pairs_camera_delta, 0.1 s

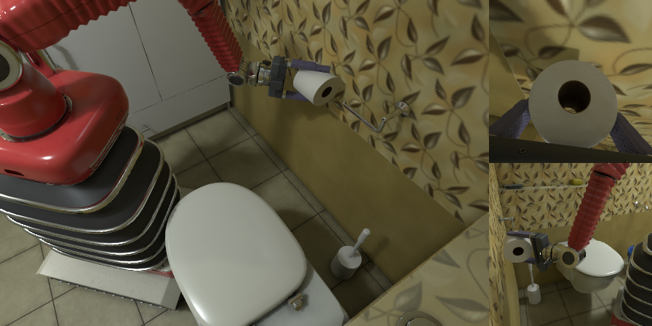R 247 -250 971, 98 19 -11, 3 -62 -78, 103. Camera 882, -4 -59 -80

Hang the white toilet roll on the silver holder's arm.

position x=+4 y=+2 z=-2 rotation rx=+0.0 ry=+0.0 rz=-0.1 grip=-2
